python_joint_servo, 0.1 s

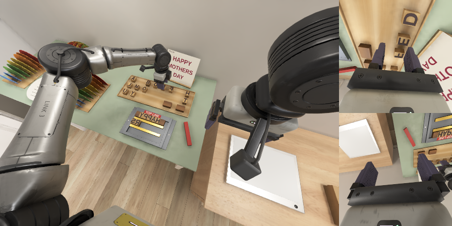R joints 117 31 -85 120 120 -94 91, 360 -79 319, 0 0 -100, 0 100 0, 94. L joints 98 31 -113 75 103 -74 -48, 631 222 75, -1 0 -100, 100 2 -1, 45. Torso joints 298. Camera 220 23 568, 44 17 -88, 36 -93 0
right.servo_j([2.045, 0.549, -1.485, 2.096, 2.089, -1.648, 1.585])
right.gripper.move(0.094)
left.servo_j([1.718, 0.543, -1.979, 1.310, 1.790, -1.292, -0.842])
left.gripper.move(0.045)
torso.move(0.298)

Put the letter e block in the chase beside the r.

right.servo_j([2.046, 0.548, -1.483, 2.095, 2.091, -1.648, 1.585])
left.servo_j([1.703, 0.498, -1.973, 1.213, 1.803, -1.299, -0.891])
torso.move(0.297)
